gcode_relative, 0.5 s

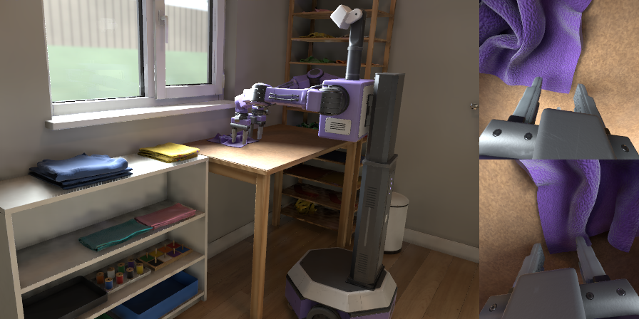R 608 -159 813, 7 0 -100, 99 -9 7, 50. L 603 27 814, 7 1 -100, -99 -9 -7, 50. Base. Camera -414 1765 1243, 49 -84 -25, -86 -51 3

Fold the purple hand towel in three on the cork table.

T1 G91 G1 X0.1 Y0.8 Z-15.7 A0.0 B0.0 C0.2 S50.3
T2 G91 G1 X0.6 Y-1.0 Z-15.3
